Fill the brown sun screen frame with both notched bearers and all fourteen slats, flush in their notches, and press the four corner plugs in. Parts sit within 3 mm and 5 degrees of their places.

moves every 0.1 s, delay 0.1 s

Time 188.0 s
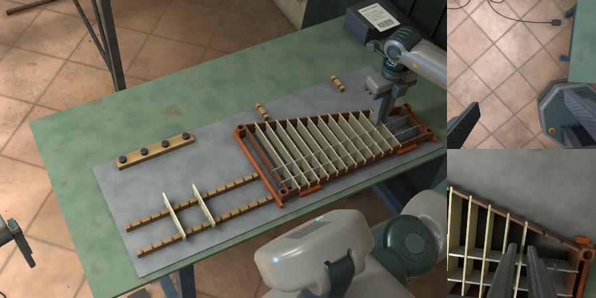C552 R603802510500600500590500544016e660739446 L393757367500600500578500562128e385702283

R450473475
R440484469
R434492466e475482523
R432496465e472480526
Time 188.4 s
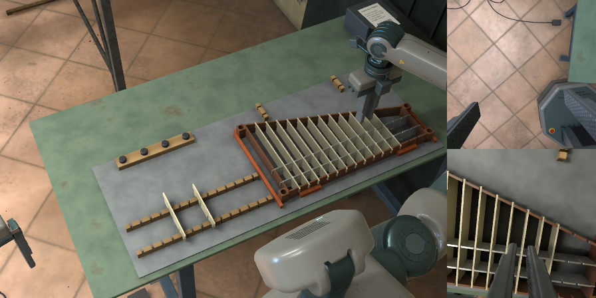C552 R588794502500600500590500544016e656736450 L393757367500600500578500562128e385702283

R431498465e468476528
R431499465
R431499464
R431499464
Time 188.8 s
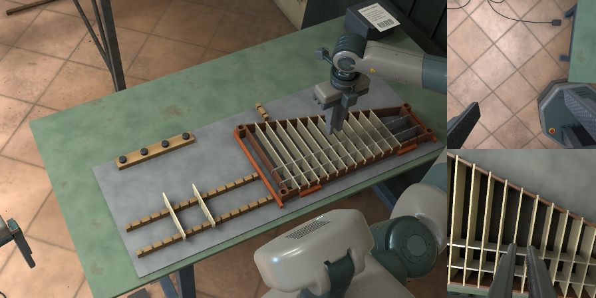C552 R566794492500600500590500544016e647729458 L393757367500600500578500562128e385702283

R431499464e449476531
R431499465e442477531
R431499465e438476529
R431500465e434478527
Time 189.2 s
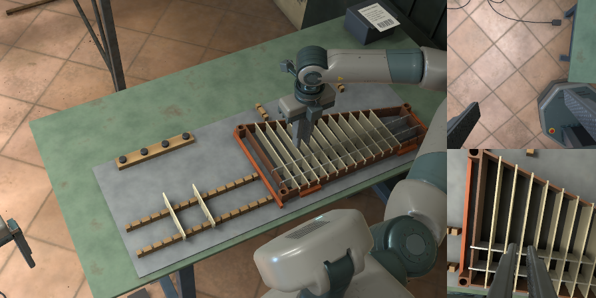C552 R545794481500600500590500544016e631722468 L393757367500600500578500562128e385702283

R431500465e430479524
R431499465
R431499465
R431499465
